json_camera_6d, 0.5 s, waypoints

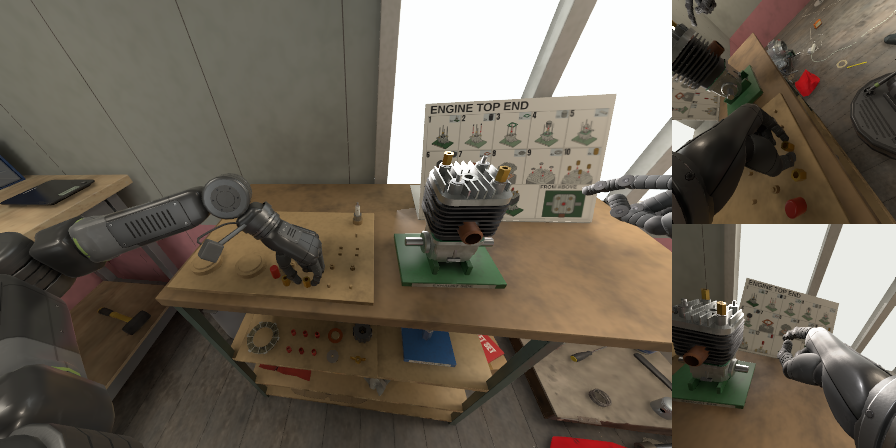R 376 9 310, -25 35 90, 27 -87 42, 0, tips 33 78 94, 29 110 121, 5 40 64, -10 38 59, -22 37 55. L -62 116 466, 8 77 64, -98 -5 18, 9, tips 15 -29 124, 15 -63 126, 6 -43 74, -10 -40 66, -21 -39 60. Base. Head 25 30. Camera 411, -8 -77 -64
{"right": {"position": [0.376, 0.009, 0.310], "rotation": [-0.928, -0.350, -0.126, 0.270, -0.868, 0.418], "gripper": 0.000, "thumb": [0.033, 0.078, 0.094], "index": [0.029, 0.110, 0.121], "middle": [0.005, 0.040, 0.064], "ring": [-0.010, 0.038, 0.059], "little": [-0.022, 0.037, 0.055]}, "left": {"position": [-0.062, 0.116, 0.466], "rotation": [-0.171, 0.639, -0.750, -0.982, -0.051, 0.180], "gripper": 0.009, "thumb": [0.015, -0.029, 0.124], "index": [0.015, -0.063, 0.126], "middle": [0.006, -0.043, 0.074], "ring": [-0.010, -0.040, 0.066], "little": [-0.021, -0.039, 0.060]}, "base": [0.000, 0.000, 0.000], "head": [0.435, 0.525]}

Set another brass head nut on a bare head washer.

{"right": {"position": [0.376, 0.009, 0.310], "rotation": [-0.929, -0.349, -0.126, 0.270, -0.868, 0.417], "gripper": 0.000, "thumb": [0.032, 0.078, 0.094], "index": [0.029, 0.110, 0.121], "middle": [0.005, 0.040, 0.064], "ring": [-0.010, 0.037, 0.059], "little": [-0.022, 0.037, 0.055]}, "left": {"position": [-0.062, 0.116, 0.466], "rotation": [-0.171, 0.639, -0.750, -0.982, -0.051, 0.180], "gripper": 0.001, "thumb": [0.015, -0.035, 0.124], "index": [0.016, -0.058, 0.125], "middle": [0.006, -0.043, 0.074], "ring": [-0.010, -0.040, 0.066], "little": [-0.021, -0.039, 0.060]}, "base": [0.000, 0.000, 0.000], "head": [0.434, 0.525]}
